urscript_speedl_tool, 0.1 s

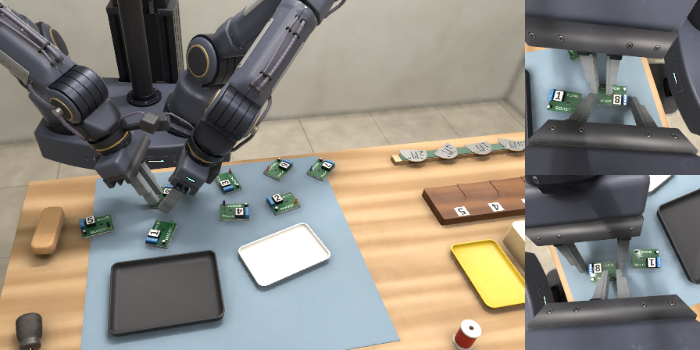R -179 602 615, 42 91 -4, -11 1 -99, 13. L -150 613 631, -53 85 6, 10 0 99, 66. Camera 636, 2 67 75, 100 -4 0

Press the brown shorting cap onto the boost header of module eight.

speedl(in_tool([0.026, -0.039, -0.141, -0.03, -0.08, -0.02]), a=5) # right
rq_move(224) # right
speedl(in_tool([0.067, 0.007, -0.131, 0.01, -0.36, -0.02]), a=5) # left
rq_move(103) # left
